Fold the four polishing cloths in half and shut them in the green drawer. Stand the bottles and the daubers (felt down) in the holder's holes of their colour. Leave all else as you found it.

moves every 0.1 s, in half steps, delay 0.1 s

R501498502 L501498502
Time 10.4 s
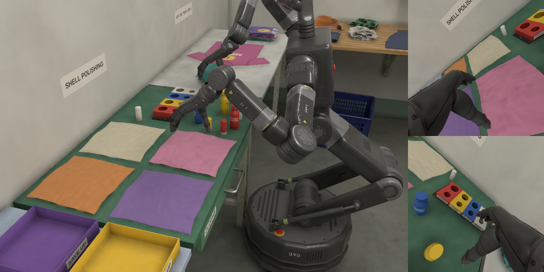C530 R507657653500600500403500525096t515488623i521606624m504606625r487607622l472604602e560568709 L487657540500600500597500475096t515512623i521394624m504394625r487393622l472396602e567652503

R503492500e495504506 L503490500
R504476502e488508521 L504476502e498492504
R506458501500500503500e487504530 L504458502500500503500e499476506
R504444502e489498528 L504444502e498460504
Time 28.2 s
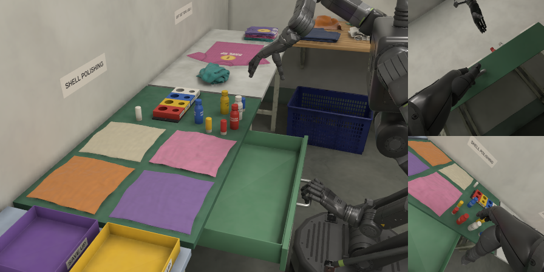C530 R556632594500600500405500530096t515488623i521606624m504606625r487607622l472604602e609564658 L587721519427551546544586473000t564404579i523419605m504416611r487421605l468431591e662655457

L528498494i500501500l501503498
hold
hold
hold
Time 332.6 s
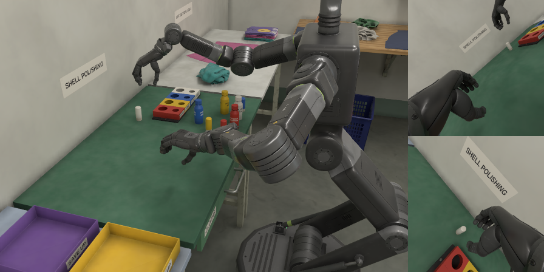C530 R439649621495600500400495497044t515517624i521576625m504576625r488577622l472579609e537631632 L475669516459587526574549453051t515486624i521420626m504421626r488420621l472418609e533609422

R483526500
R480530500500498500500
R478532501500498500500
R476536501500496500500
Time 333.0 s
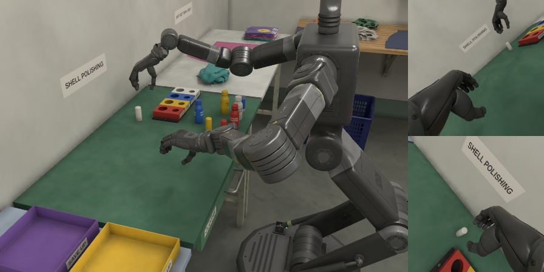C530 R435655621496600500400496495044t515517624i521576625m504576625r488577622l472579609e535630629 L475669516459587526574549453051t515486624i521420626m504421626r488420621l472418609e533609422

R476538501502496499500
R478538501
R481536502500498500500
R486540501
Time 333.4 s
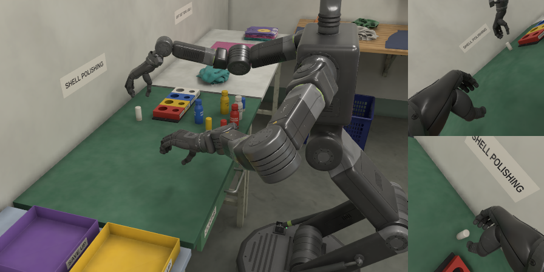C530 R430663621497600500400497493044t515517624i521576625m504576625r488577622l472579609e533627625 L474669516459587526574549453051t515486624i521420626m504421626r488420621l472418609e533609422

R488542501500496500500
R493542500
R496540501
R500540500
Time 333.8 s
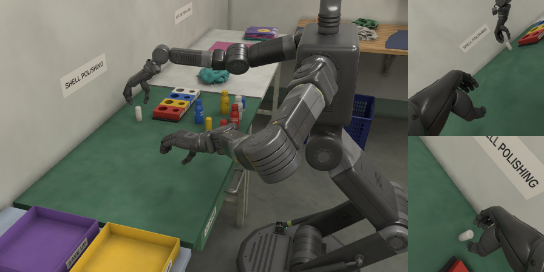C530 R428671621497600500400497491044t515517624i521576625m504576625r488577622l472579609e531625621 L475669516459587526574549453051t515486624i521420626m504421626r488420621l472418609e533609422

R501536502
R503526500
R502516503
R503508500
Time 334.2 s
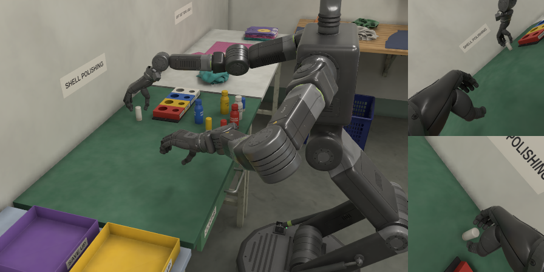C530 R428677621497600500400497491044t515517624i521576625m504576625r488577622l472579609e531625619 L475669516459587526574549453051t515486624i521420626m504421626r488420621l472418609e533609422

hold
R503498500
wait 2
Rt500505500i500495500m500494500r500494500l500496500
Rt500511500i500489500m500489500r500489500l500490500
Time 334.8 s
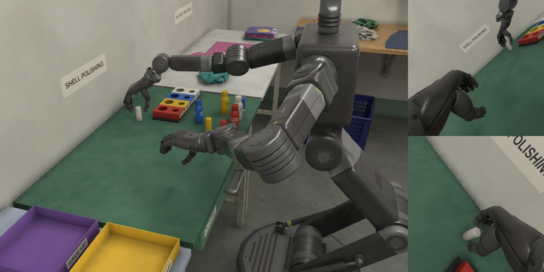C530 R428678621497600500400497491042t515518624i521575625m504575625r488576622l472578610e531625619 L475669516459587526574549453051t515486624i521420626m504421626r488420621l472418609e533609422

Rt500511500i500488500m500488500r500488500l500489500
Rt500510500i500492500m500495500r500493500l500489500
Rt500503500i500495500m500495500r500495500l500495500
Rt500499500l500497500
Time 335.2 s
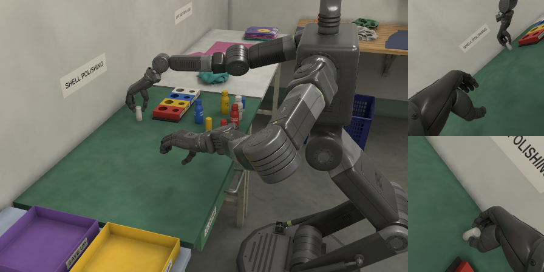C530 R428678621497600500400497491020t515529624i521564626m504565625r488564622l472565610e531625619 L475669516459587526574549453051t515486624i521420626m504421626r488420621l472418609e533609422

Rt500502499i500497499m500498499r500495500l500496500
Rt501509498i500496499
Rt501513496i500496498m500499499
Rt501511497i499495498
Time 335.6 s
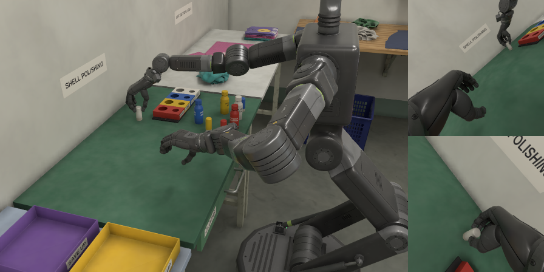C530 R428678621497600500400497491018t515530624i521563625m504564625r488560622l472561610e531625619 L475669516459587526574549453051t515486624i521420626m504421626r488420621l472418609e533609422

Rt501511497i499493498m500496499r500498500l500498500
Ri499492498m500495499
hold
Ri500492498
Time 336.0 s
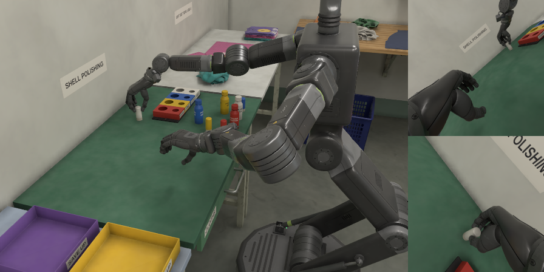C530 R428678621497600500400497491017t515531624i521563625m504564625r488558622l472560610e531625619 L475669516459587526574549453051t515486624i521420626m504421626r488420621l472418609e533609422

Rt501511497
hold
Rt501512497
hold
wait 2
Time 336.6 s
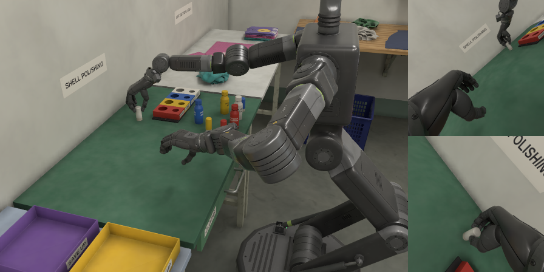C530 R428678621497600500400497491017t515531624i521563625m504564626r488558622l472559610e531625619 L475669516459587526574549453051t515486624i521420626m504421626r488420621l472418609e533609422

R504486502
R504474502500500503500
R508460504
R513454508
R522454516500502500500
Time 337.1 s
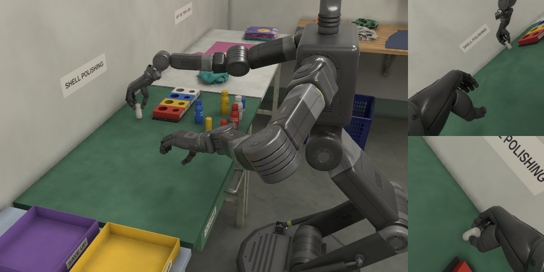C530 R428673621496600500400496491017t515531624i521563625m504564626r488558622l472559610e532628623 L475669516459587526574549453051t515486624i521420626m504421626r488420621l472418609e533609422

R533458528500506500500
R541466534500508500500
R544470539500508500500
R547478543500508500500
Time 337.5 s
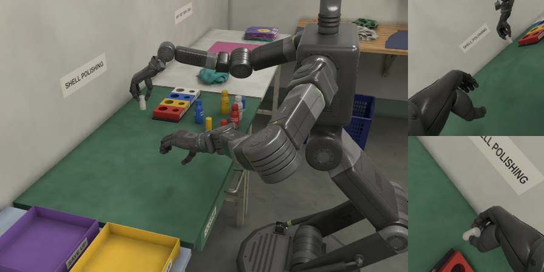C530 R434665626495600500400495495017t515531624i521563625m504564626r488558622l472559610e538634630 L475669516459587526574549453051t515486624i521420626m504421626r488420621l472418609e533609422

R546486545500510500500
R547494547500510500500
R546496548500510500500
R546496548500508500500
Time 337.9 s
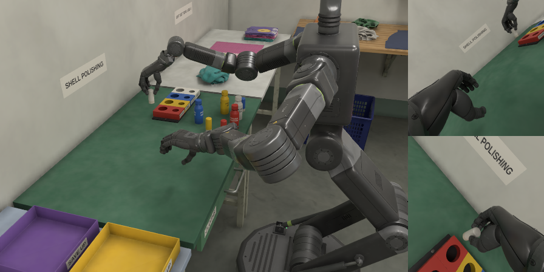C530 R443663635495600501400495501017t515531624i521563625m504564626r488558622l472559610e545639638 L475669516459587526574549453051t515486624i521420626m504421626r488420621l472418609e533609422

R547498547499508498500t500511497i499492498m501495498e539516538
R547498547499510498500
R547498547500510500500
R547496547500510500500
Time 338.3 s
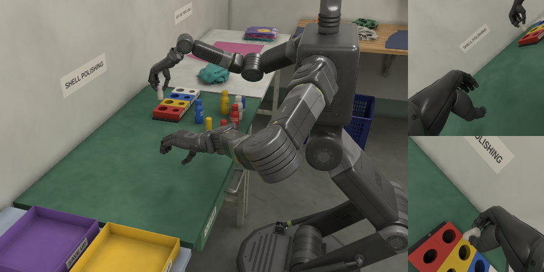C530 R452663644496600501400496508017t515531624i521563626m504564626r488558622l472559610e552643645 L474669516459587526574549453051t515486624i521420626m504421626r488420621l472418609e533609422

R547496547500508500500
R547496547500510500500
R547498547500510500500
R546496548500510500500
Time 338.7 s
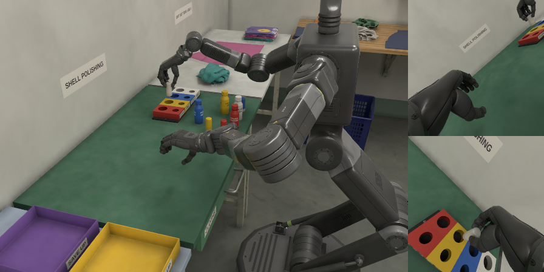C530 R461663653495600502401495514017t515531624i521563626m504563626r488558622l472559610e560645650 L475669516459587526574549453051t515486624i521420626m504421626r488420621l472418609e533609422

R546496548499510498500
R546498548500508500500
R546498548500508500500
R546500548500506500500
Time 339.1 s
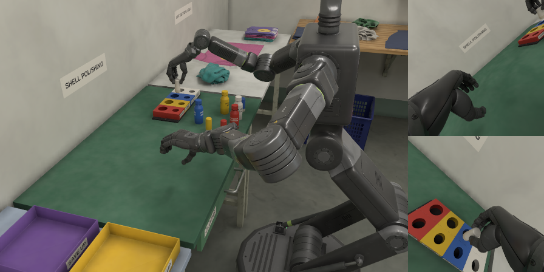C530 R469663662495600502402495520017t515531624i521563626m504563626r488558622l472559610e568647655 L475669516459587526574549453051t515486624i521420626m504421626r488420621l472418609e533609422

R544500549500506500500
R546504548500506500500
R542504546
R535512536500504500500
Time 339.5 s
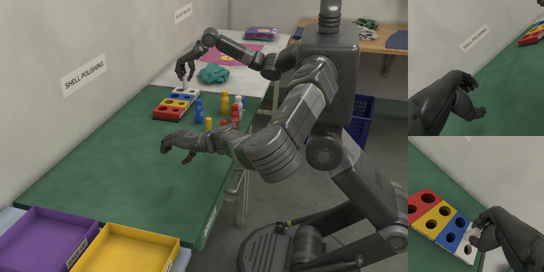C530 R478663671495600502403495524017t515531624i521563626m504563626r488558622l472559610e576647659 L475669516459587526574549453051t515486624i521420626m504421626r488420621l472418609e533609422

R525518526
R516522518
R508520511
R504512505
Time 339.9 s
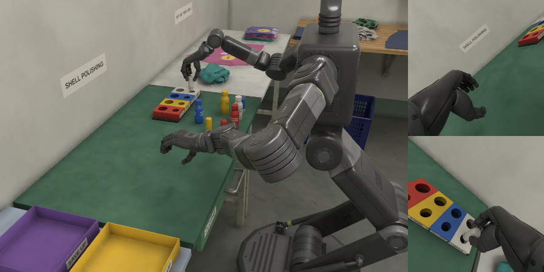C530 R482667676495600502403495526017t515531624i521563626m504563626r488558622l472559610e580648660 L475669516459587526574549453051t515486624i521420626m504421626r488420621l472418609e533609422

hold
hold
hold
Rt502511497
hold
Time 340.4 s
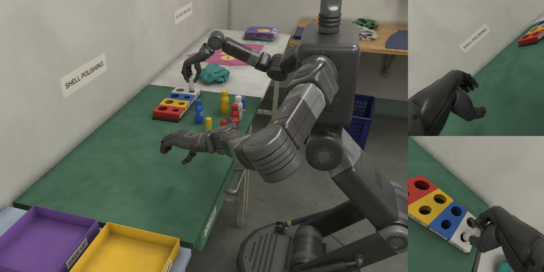C530 R483668677495600502403495526017t515531624i521563626m504563626r488558622l472559610e580649660 L475669516459587526574549453051t515486624i521420626m504421626r488420621l472418609e533609422

R500498497
hold
hold
hold
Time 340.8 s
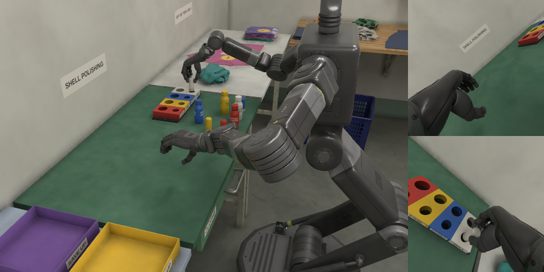C530 R482668676495600502403495526017t516531624i521563626m504563625r488558622l472559610e580649660 L475669516459587526574549453051t515486624i521420626m504421626r488420621l472418609e533609422

hold
R502500499
R500502497
R500502497
R502502499
R502504499
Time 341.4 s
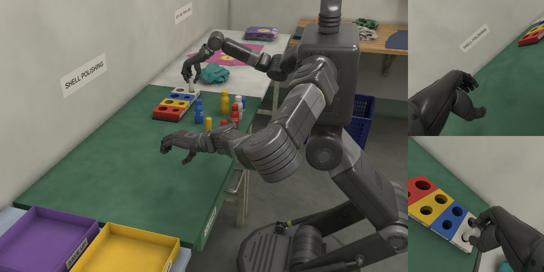C530 R482669676495600502403495526017t516531624i521563626m504563625r488558622l472559610e581649660 L475669516459587526574549453051t515486624i521420626m504421626r488420621l472418609e533609422

R502504499
R500506500
R501506502
R501506502
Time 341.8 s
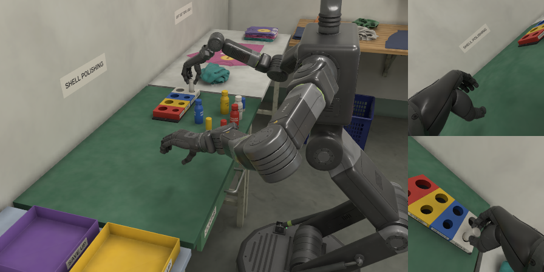C530 R482670676496600502403495526017t516531624i521563626m504563625r488558622l472559610e581649660 L475669516459587526574549453051t515486624i521420626m504421626r488420621l472418609e533609422

R500504500
R500502500
R502502499
hold
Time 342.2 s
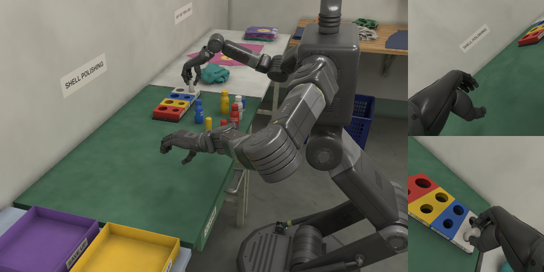C530 R482671676495600502403495526017t516531624i521563626m504563625r488558622l472559610e581650659 L475669516459587526574549453051t515486624i521420626m504421626r488420621l472418609e533609422

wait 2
R500502500
R501506502
R503510500
R503512500
